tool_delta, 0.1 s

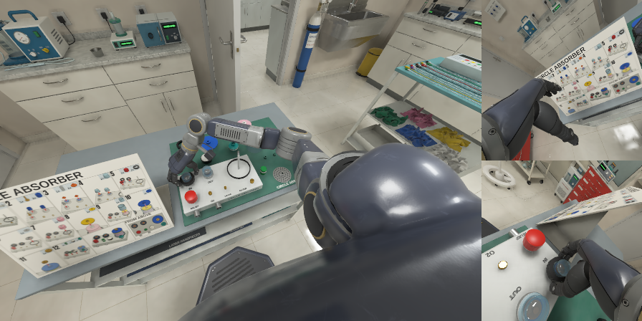R -211 555 320, 1 100 0, -81 1 -59, 58, tips 15 10 125, 24 83 125, 6 83 125, -10 41 60, -21 40 54. L -464 321 -12, 0 100 0, 50 0 -86, 96, tips 15 12 123, 21 -106 124, 4 -106 125, -13 -107 122, -28 -104 102. Base. Head -30 54. Camera 630, 0 81 59, 100 0 0

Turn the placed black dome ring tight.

R500500500499499446501t500500500i500499500m500499500r500499504l500499503 L500500500500500500500 B500500500
